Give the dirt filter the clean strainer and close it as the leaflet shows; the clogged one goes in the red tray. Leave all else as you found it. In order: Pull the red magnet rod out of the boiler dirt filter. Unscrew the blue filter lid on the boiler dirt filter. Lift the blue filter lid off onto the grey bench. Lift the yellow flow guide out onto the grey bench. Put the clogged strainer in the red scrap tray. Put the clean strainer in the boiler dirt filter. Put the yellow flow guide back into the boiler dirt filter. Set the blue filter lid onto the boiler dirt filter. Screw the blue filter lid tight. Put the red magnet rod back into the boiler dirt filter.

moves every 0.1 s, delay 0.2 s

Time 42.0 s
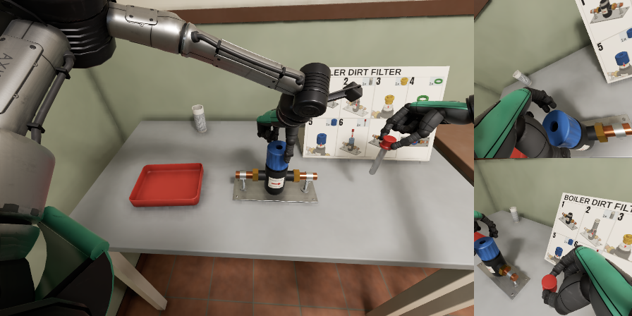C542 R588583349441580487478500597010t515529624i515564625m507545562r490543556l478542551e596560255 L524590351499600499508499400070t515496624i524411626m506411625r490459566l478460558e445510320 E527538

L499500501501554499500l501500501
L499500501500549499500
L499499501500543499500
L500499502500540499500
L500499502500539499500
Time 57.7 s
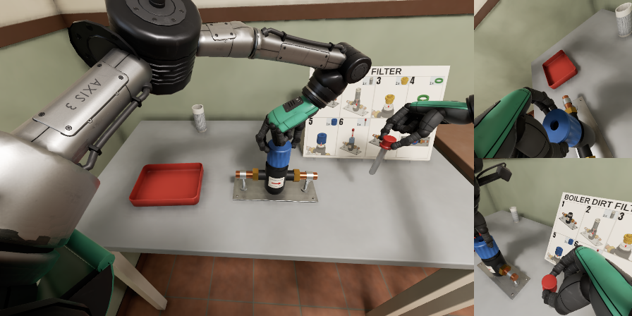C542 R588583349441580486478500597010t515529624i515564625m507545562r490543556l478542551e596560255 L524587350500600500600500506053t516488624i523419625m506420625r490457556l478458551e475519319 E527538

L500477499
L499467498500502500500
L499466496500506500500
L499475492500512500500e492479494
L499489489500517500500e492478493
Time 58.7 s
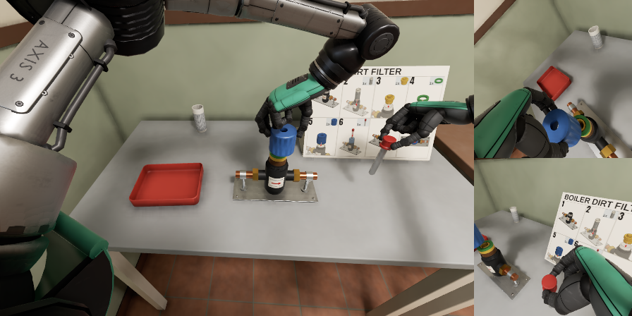C542 R588583349441580486478500597010t515529624i515564625m507545562r490543556l478542551e596560255 L523573344500600500595500469053t515488624i523420625m506420625r490457556l478458551e468505315 E527538

L499497487500519500500e487492498
L499497487500520500500e487492498
L499497487500520500500e486492498
L499497487500519500500e486493498
L499497487500519500500e486494498
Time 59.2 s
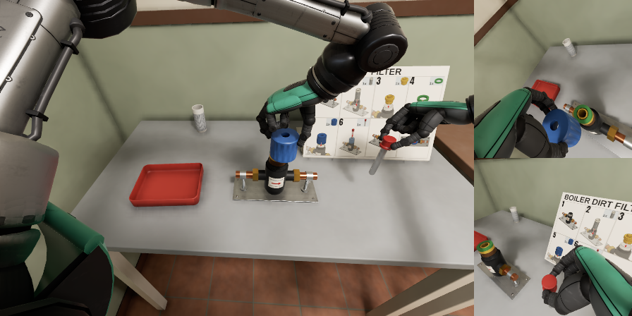C542 R588583349441580487478500597010t515529624i515564625m507545562r490543556l478542551e596560255 L523571337500600500575500434053t515488624i523420625m506420625r490457556l478458551e461500314 E527538

L499497487500519500500
L499498488500519500500
L499504488500519500500
L500511487500520499500
L499521487500520499500
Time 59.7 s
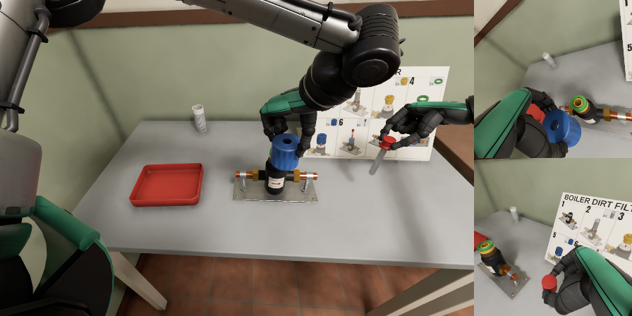C542 R588583349441580487478500597010t515529624i515564625m507545562r490543556l478542551e596560255 L522571331500600500551500414053t515488624i523420625m506420625r490457556l478458551e453498313 E527538

L499531488500519500500
L499541489500518500500
L499549489500518500500
L499553489501518500500
L499554490501517500500
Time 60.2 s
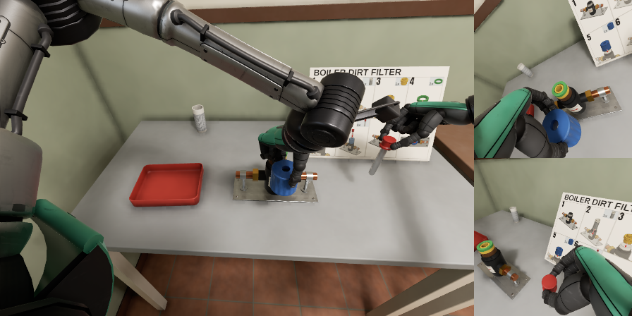C542 R588583349441580487478500597010t515529624i515564625m507545562r490543556l478542551e596560255 L522589324500600499517499401053t515488624i523420625m506420625r490457556l478458551e450505318 E527538

L499548492500512500500e512520508
L499541495500508499500
L500533498e506522508
L499527499500501500500e502528509
L499519500e500523507
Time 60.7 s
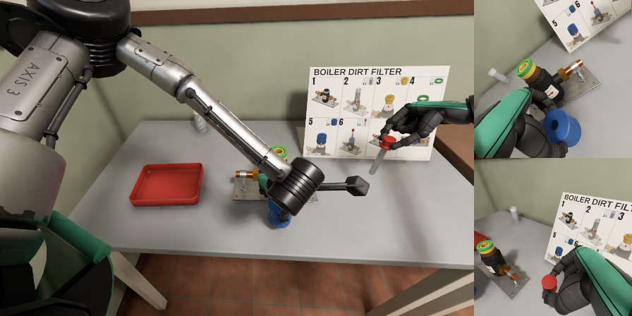C542 R588583349441580487478500597010t515529624i515564625m507545562r490543556l478542551e596560255 L522613320501600499497499400053t515488624i523420625m506420625r490457556l478458551e455516322 E527538

L499512500e500515504
Le500508501
hold
L500502500500500500500
hold
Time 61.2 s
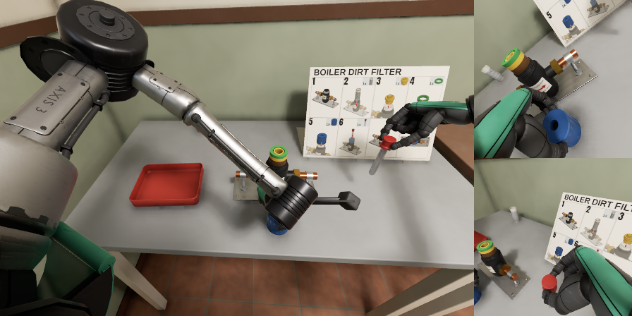C542 R588583349441580487478500597010t515529624i515564625m507545562r490543556l478542551e596560255 L522619321500600500497500400053t514488624i523420625m506420625r490457556l478458551e455524325 E527538

Lt502482498i499509499m500507499
Lt501494500i500503500m500502500
Lt500501500i500499500m500499500
Lt500501500i500498500m500499500
Lt500501500i500498500m500498500
Lt500502500i500497500m500498500
Lt500505500i500495500m500494500r500501501l500501501
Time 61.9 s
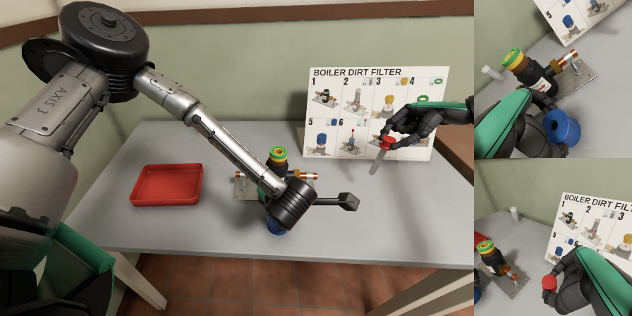C542 R588583349441580486478500597010t515529624i515564625m507545562r490543556l478542551e596560255 L522619320500600500497500400057t514491624i523418625m506419625r490457556l478458551e455524324 E527538

Lt500508500i500492500m500491500r500501502
Lt500506500i500493500r500500505l501502505
Lr500501504l501501504
L500498500r500501507l501502504
L500490499l500501505
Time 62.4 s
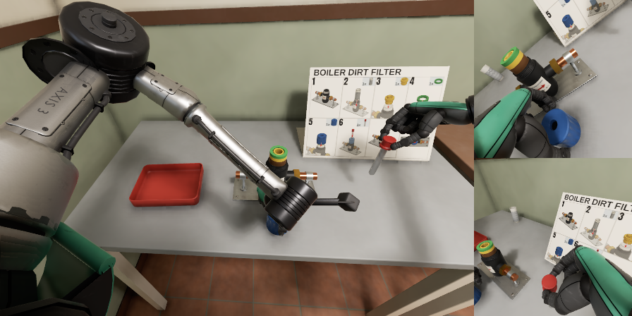C542 R588583349441580487478500597010t515529624i515564625m507545562r490543556l478542551e596560255 L522619320500600499497499400074t514498624i523409626m506409625r490458560l478460555e455524324 E527538

L499480499r500501505
L499469501500500499500r500500502
L499461503500500498500e482479494
L497454507500499496500
L496451510500499494500
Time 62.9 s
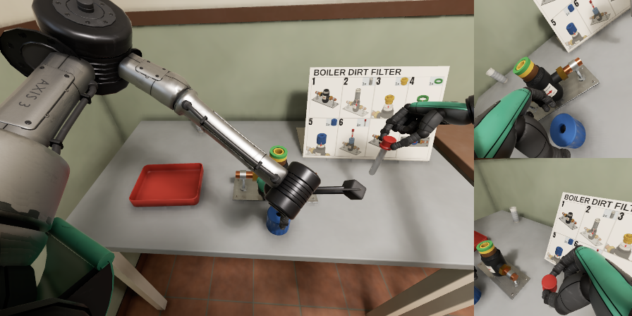C542 R588583349441580487478500597010t515529624i515564625m507545562r490543556l478542551e596560255 L522607321502600500497500400074t514498624i523409625m506409625r490460566l478461559e449518323 E527538

L495451515500499491500
L494455519500498489500e456492489
L492466525500498486500e456501488
L491478529500497484500e455510489
L489491531500497482500
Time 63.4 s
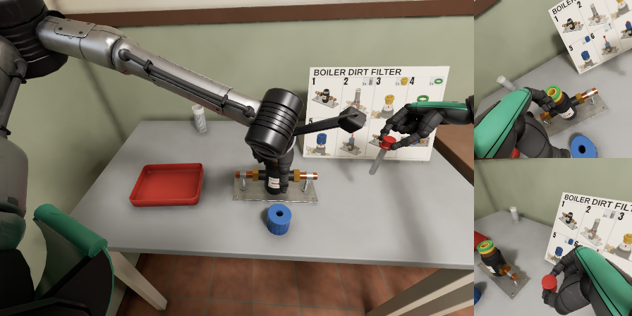C542 R588583349441580487478500597010t515529624i515564625m507545562r490543556l478542551e596560255 L520583330520598500500500400074t514498624i523409625m506409625r490460566l478461559e428513317 E527538

L490499531501497482500
L490504530501497483500
L491504527501497485500
L493503520501497488500
L496501514501498492500
